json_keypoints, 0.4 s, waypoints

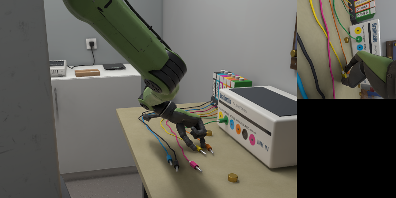R 174 -605 17, -67 -9 -74, 12 -99 1, 9, tips 15 30 124, 16 65 125, 6 44 74, -10 40 66. Base. Camera -643 -54 461, 87 -40 -28, -42 -91 -1
{"arm": {"points": [253.9, -594.6, 105.1, 171.9, -590.7, 16.4, 175.2, -619.3, 16.7], "thumb": [15.2, 30.4, 123.8], "index": [15.5, 64.6, 124.8], "middle": [6.5, 43.7, 74.2], "ring": [-10.0, 40.3, 65.8]}, "base": [0.0, 0.0, 0.000]}

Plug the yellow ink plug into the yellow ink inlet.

{"arm": {"points": [253.2, -595.2, 101.6, 172.7, -594.5, 12.0, 175.2, -615.6, 12.1], "thumb": [15.0, 35.9, 124.3], "index": [15.5, 59.4, 125.1], "middle": [6.4, 44.2, 74.1], "ring": [-10.0, 40.3, 66.6]}, "base": [-0.1, 0.0, 0.000]}
